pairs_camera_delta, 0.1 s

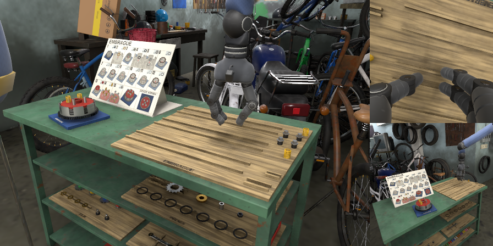R 136 -17 856, 0 92 38, -93 -15 35, 30, tips 0 -27 177, 15 26 178, -15 26 178. Base. Camera 403, 0 -93 -37

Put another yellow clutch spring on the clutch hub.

position x=+57 y=+17 z=-25 rotation rx=-0.1 ry=+0.2 rz=-0.2 grip=-1 thumb thumb_x=+0 thumb_y=+0 thumb_z=+0 index index_x=+0 index_y=+0 index_z=+0 middle middle_x=+0 middle_y=+0 middle_z=+1 | base forward=+0 left=+0 turn_left=+0.0
